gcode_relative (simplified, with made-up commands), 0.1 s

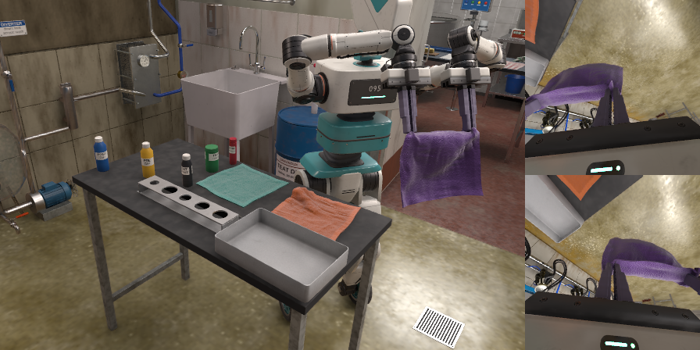R 538 -122 387, 49 -6 -87, 12 99 1, 6. L 561 63 387, 49 -6 -87, 12 99 0, 5. Base. Camera 1472 -865 791, -85 28 -45, 30 95 3

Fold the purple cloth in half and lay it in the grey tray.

T1 G91 G1 X0.2 Y0.3 Z0.0 A0.0 B0.0 C0.0 S6.9
T2 G91 G1 X-0.1 Y0.3 Z-0.1 A0.0 B0.0 C0.0 S4.5
M100 (base) 6.7 -0.4 -0.5
